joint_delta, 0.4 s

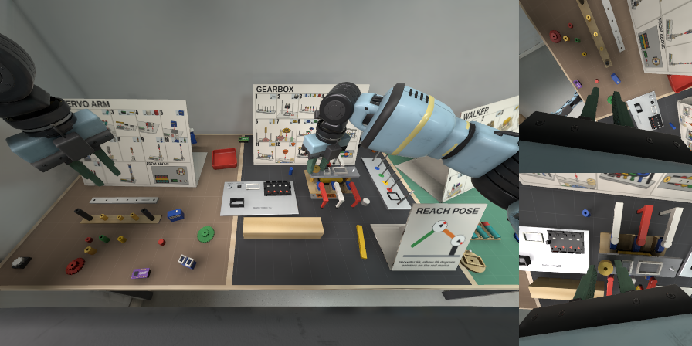R joints 111 34 -84 90 84 -93 -142, 555 -176 913, 1 0 -100, 31 -95 1, 33. L joints 118 66 -73 117 99 -105 -75, 431 327 1026, 0 -1 -100, 80 -60 1, 24. Torso joints 404. Base. Head 0 49. Camera 192 0 1306, 66 0 -76, 0 -100 0

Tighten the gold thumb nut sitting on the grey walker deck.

R499501501501500501498480 B500500500
